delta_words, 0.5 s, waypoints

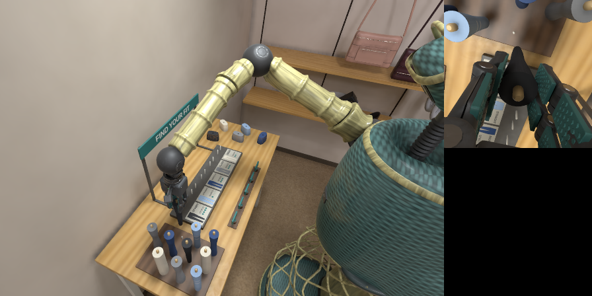R -144 738 500, -1 100 0, -92 -1 39, 33. Camera 963, 2 67 74, 100 -4 0

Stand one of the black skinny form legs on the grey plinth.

R left 16 down 8 away 100 tipaway 0 close 18
